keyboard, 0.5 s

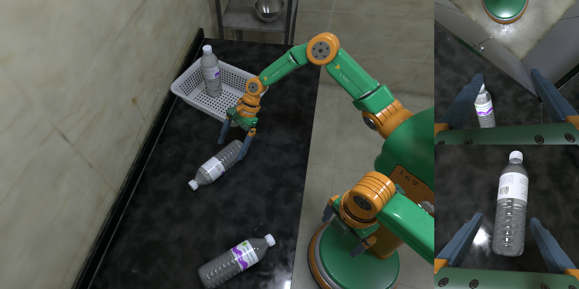R -50 819 533, -41 83 -38, -67 1 75, 80. L 200 701 204, 0 100 0, 49 0 -87, 80. Camera 906, -9 83 56, 99 11 0

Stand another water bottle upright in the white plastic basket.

R> a35 f46 s17 e1 j1
